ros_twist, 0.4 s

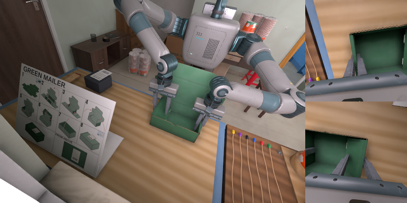R 590 -85 63, -1 7 -100, 2 -100 -7, 54. L 580 124 31, 1 0 -100, 3 -100 0, 9. Base. Camera 1110 28 585, -71 -22 -67, -40 91 13

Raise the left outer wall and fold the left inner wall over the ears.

right_twist: {linear: {x: 0.002, y: -0.010, z: -0.025}, angular: {x: -0.05, y: 0.00, z: 0.00}}
right_gripper: {position: 0.054}
left_twist: {linear: {x: 0.000, y: 0.001, z: 0.000}, angular: {x: 0.00, y: 0.00, z: 0.00}}
left_gripper: {position: 0.000}
cmd_vel: {linear: {x: 0.000, y: 0.000}, angular: {z: 0.000}}
